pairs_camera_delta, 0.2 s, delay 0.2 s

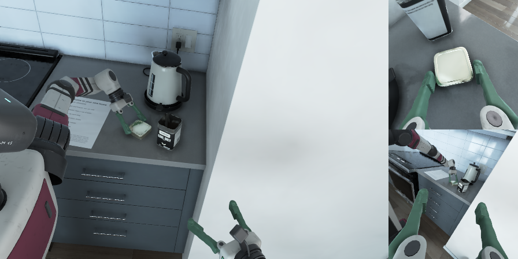R 45 203 717, -50 -49 72, 87 -25 43, 100. L -238 -21 1239, 48 83 30, -52 54 -66, 80. Camera 1807, 13 -71 -69

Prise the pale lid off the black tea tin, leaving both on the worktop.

R: position x=+0 y=+0 z=+0 | L: position x=+0 y=+0 z=+0 rotation rx=-0.1 ry=+0.0 rz=+0.0 grip=+20
